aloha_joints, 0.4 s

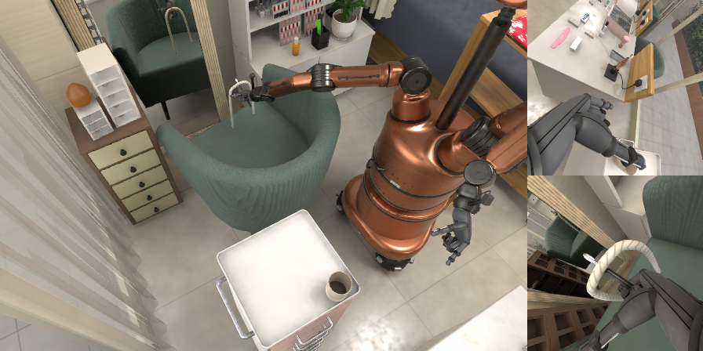R joints 28 80 -50 53 20 -5 146, 528 -710 697, 84 -49 -23, -50 -52 -70, 50, tips 14 -25 96, 19 38 45, 4 37 42, -10 36 43. L joints 23 -8 7 135 64 -27 54, 438 387 1049, 98 4 -20, 17 -71 68, 61, tips 13 11 103, 13 -89 104, 5 -36 62, -8 -34 56. Torso joints 26. Camera 1000 491 1971, -25 -49 -84, -87 49 -3
[0.408, -0.133, 0.123, 2.362, 1.109, -0.469, 0.941, 0.76, 0.013, 0.011, 0.103, 0.013, -0.089, 0.104, 0.005, -0.036, 0.062, -0.008, -0.034, 0.056, 0.490, 1.392, -0.872, 0.922, 0.351, -0.087, 2.546, 0.62, 0.014, -0.025, 0.096, 0.019, 0.038, 0.045, 0.004, 0.037, 0.042, -0.010, 0.036, 0.043, 0.026]

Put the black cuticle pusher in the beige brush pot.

[0.409, -0.133, 0.123, 2.362, 1.108, -0.468, 0.942, 0.76, 0.013, 0.011, 0.104, 0.013, -0.089, 0.104, 0.005, -0.036, 0.062, -0.008, -0.034, 0.056, 0.492, 1.397, -0.873, 0.957, 0.359, -0.105, 2.541, 0.62, 0.015, -0.025, 0.096, 0.019, 0.039, 0.044, 0.004, 0.038, 0.042, -0.010, 0.037, 0.043, 0.026]
